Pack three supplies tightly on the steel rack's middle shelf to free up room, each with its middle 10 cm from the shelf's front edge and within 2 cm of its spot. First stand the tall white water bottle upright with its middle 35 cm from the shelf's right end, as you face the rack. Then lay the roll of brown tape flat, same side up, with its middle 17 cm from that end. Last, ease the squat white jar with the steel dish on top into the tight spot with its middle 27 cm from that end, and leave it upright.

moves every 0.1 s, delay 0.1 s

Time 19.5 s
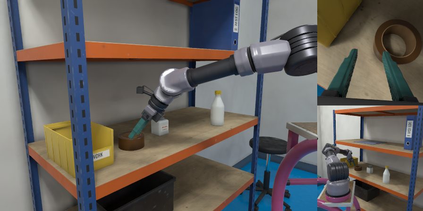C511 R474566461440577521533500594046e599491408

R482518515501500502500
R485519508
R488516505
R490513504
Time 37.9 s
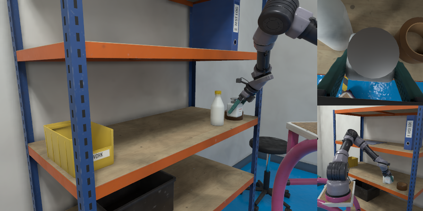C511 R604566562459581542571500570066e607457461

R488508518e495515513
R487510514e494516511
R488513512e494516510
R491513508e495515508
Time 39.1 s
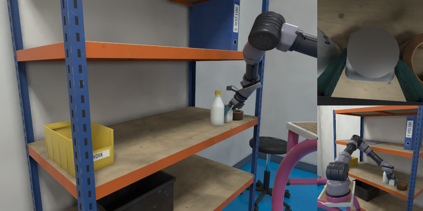C511 R597577572459581542571500570073e603468468

hold
hold
hold
R500499499
R500499498
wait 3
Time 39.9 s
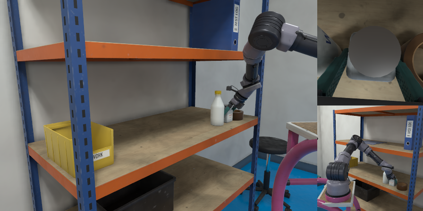C511 R597577571459581542571500570073e603468468

R505494495
R509490490
R511486487
R514484486
R518479482
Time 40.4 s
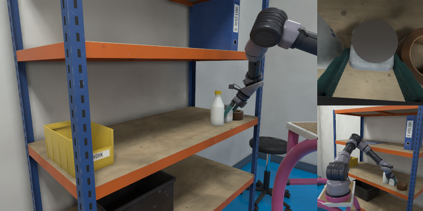C511 R600573567459581542571500570073e605463465

R522476477
R525477474e510476482
R526480473e509479483
R526489473e507485486
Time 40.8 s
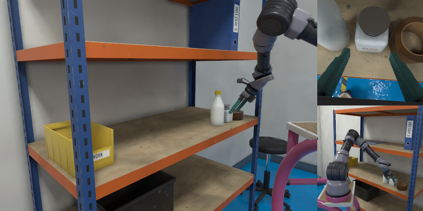C511 R610564558459581542571500570073e609453457

R525498473e504491491
R520501479e502495495
R513501486e501498497
R507500493e500499500
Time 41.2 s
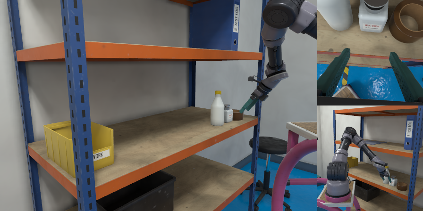C511 R619562548459581542571500570073e610450454

Re500500501
hold
hold
hold
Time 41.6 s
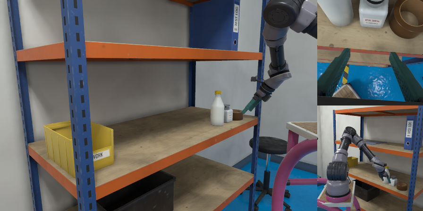C511 R620562547459581542571500570073e610450454

hold
hold
hold
hold
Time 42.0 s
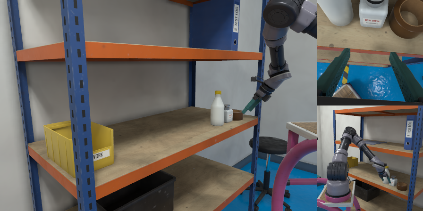C511 R620562547459581542571500570073e610450454

hold
hold
hold
hold
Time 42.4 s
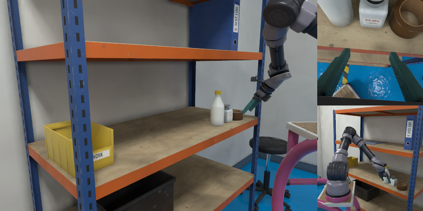C511 R620562547459581542571500570073e610450454

done
